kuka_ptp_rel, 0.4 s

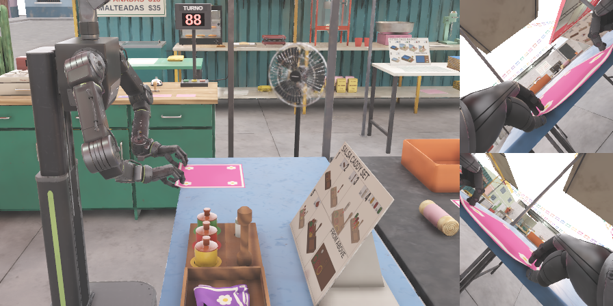R joints 21 47 -97 113 -69 -69 113, 352 -104 9, 64 17 -75, 72 20 67, 10, tips 13 27 104, 20 49 105, 5 51 105, -8 34 56, -18 33 50. L joints 24 48 -99 112 -69 -69 114, 356 105 8, 64 -18 -74, -71 20 -67, 7, tips 13 -29 104, 20 -48 106, 5 -48 105, -8 -34 56, -18 -33 50. Torso joints 820. Base. Camera 466 -1809 670, 4 95 -31, 100 -4 0

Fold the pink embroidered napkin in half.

R: PTP_REL {A1 0.27, A2 0.29, A3 0.31, A4 1.04, A5 0.65, A6 0.11, A7 -0.89}
R: GRIP(0.0)
R: SET_thumb({thumb_x -0.1, thumb_y 4.1, thumb_z 0.0})
R: SET_index({index_x 0.1, index_y -6.9, index_z -0.7})
R: SET_middle({middle_x 0.0, middle_y -5.0, middle_z 0.1})
L: PTP_REL {A1 0.33, A2 0.52, A3 0.30, A4 1.24, A5 0.64, A6 0.16, A7 -0.87}
L: GRIP(0.0)
L: SET_thumb({thumb_x 0.1, thumb_y -5.2, thumb_z 0.1})
L: SET_index({index_x 0.2, index_y 7.2, index_z -1.1})
L: SET_middle({middle_x 0.0, middle_y 6.6, middle_z 0.2})
